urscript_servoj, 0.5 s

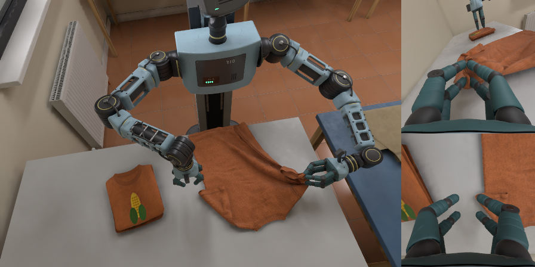R joints 94 46 -89 98 94 -94 -37, 491 -190 921, 0 0 -100, 0 100 0, 30, tips 19 -23 131, 19 23 131, -19 23 131, -19 -23 131. L joints 60 53 -67 59 157 -79 -29, 559 236 919, 10 -98 -18, -94 -3 -34, 0, tips 19 4 132, 19 -10 132, -19 -8 133, -19 7 133. Torso joints 614. Base. Camera 829 -141 1753, -53 2 -84, 14 99 -6
servoj([1.6468, 0.8024, -1.5459, 1.7120, 1.6357, -1.6379, -0.6532]) # right
rq_move(187) # right
set_thumb([0.019, -0.023, 0.131]) # right
set_index([0.019, 0.023, 0.131]) # right
set_middle([-0.019, 0.023, 0.131]) # right
set_ring([-0.019, -0.023, 0.131]) # right
servoj([1.0486, 0.9334, -1.1666, 1.0311, 2.7434, -1.3837, -0.5027]) # left
rq_move(255) # left
set_thumb([0.019, 0.004, 0.132]) # left
set_index([0.019, -0.010, 0.132]) # left
set_middle([-0.019, -0.008, 0.133]) # left
set_ring([-0.019, 0.007, 0.133]) # left
set_torso([0.614])
set_base([0.000, 0.000, 0.0000])

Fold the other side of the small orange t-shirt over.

servoj([1.0641, 0.9437, -1.1528, 1.1036, 2.6434, -1.3268, -0.4252]) # left
set_thumb([0.019, -0.026, 0.111]) # left
set_index([0.019, 0.032, 0.099]) # left
set_middle([-0.019, 0.034, 0.099]) # left
set_ring([-0.019, -0.034, 0.098]) # left
